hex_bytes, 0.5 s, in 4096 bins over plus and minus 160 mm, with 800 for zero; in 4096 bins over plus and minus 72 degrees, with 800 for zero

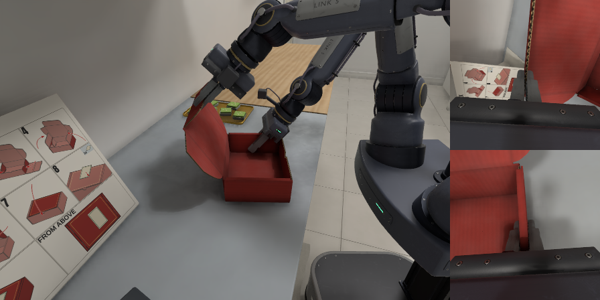R 75 445 739, -62 79 3, 5 0 100, 10. L -61 245 605, -69 73 4, 72 69 -4, 2. Base. Camera 468, -1 53 85, 100 2 0

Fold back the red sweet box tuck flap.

802802806800800800ECB8018DBBC0961804801FFE800800800
